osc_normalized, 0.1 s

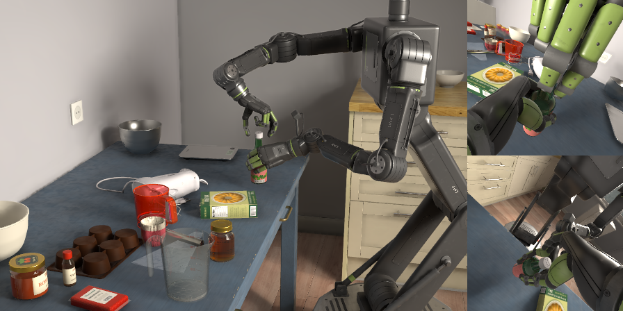R 455 -17 199, -1 0 -100, -100 8 1, 55, tips 15 12 124, 24 82 125, 7 82 125, -10 40 66, -22 40 59. L 470 -26 103, 52 -66 -54, -81 -58 -7, 29, tips 19 -19 124, 22 -60 124, 2 -67 125, -13 -70 121, -29 -64 109. Camera 588 2037 753, -2 -96 -29, -100 3 -1

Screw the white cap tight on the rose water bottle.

[0.000, 0.000, 0.000, 0.000, 0.000, 0.000, -0.14, 0.000, 0.000, 0.000, 0.000, 0.000, 0.000, 0.000, 0.000, 0.000, 0.000, 0.000, 0.000, 0.000, 0.000, 0.000, 0.000, 0.000, 0.000, 0.000, 0.000, 0.000, 0.69, 0.000, 0.000, 0.000, 0.000, 0.000, 0.000, 0.000, 0.000, 0.000, 0.000, 0.000, 0.000, 0.000, 0.000, 0.000]
